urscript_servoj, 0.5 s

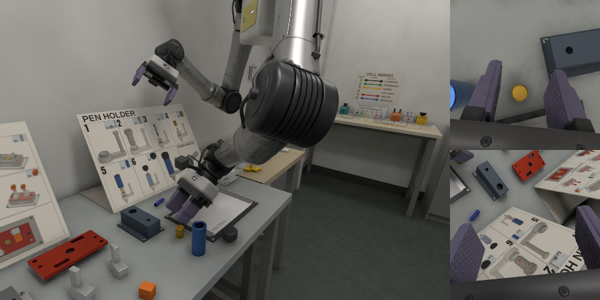R joints 6 8 -33 126 38 -82 107, 363 33 341, 21 74 -64, 80 24 55, 94. L joints 14 44 -88 105 -25 -84 -57, 276 263 75, 62 36 -70, 50 -87 0, 45. Torso joints 597. Base. Camera 243 810 418, -13 -94 -31, -99 11 6
servoj([0.1016, 0.1372, -0.5729, 2.1923, 0.6675, -1.4247, 1.8618]) # right
rq_move(0) # right
servoj([0.2488, 0.7641, -1.5397, 1.8293, -0.4397, -1.4697, -0.9904]) # left
rq_move(132) # left
set_torso([0.597])
set_base([0.000, 0.000, 0.0000])

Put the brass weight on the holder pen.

servoj([0.2439, 0.7388, -1.5396, 1.7685, -0.4459, -1.4385, -0.9731]) # left
rq_move(148) # left
